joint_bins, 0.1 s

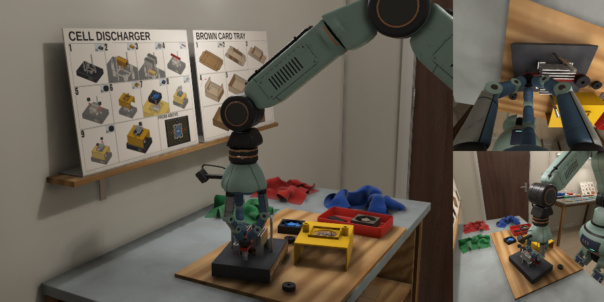R joints -10 32 89 -2 51 116, 526 94 104, -1 0 -100, -26 -97 0, 12, tips 0 -13 147, 12 8 147, -12 7 147. Torso joints 262. Base. Camera -24 1043 495, 52 -83 -20, -85 -53 -1

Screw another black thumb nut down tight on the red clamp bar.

128 128 128 128 129 82 19 128 128 128 128 128 128 129 128 128 128 128 128 128
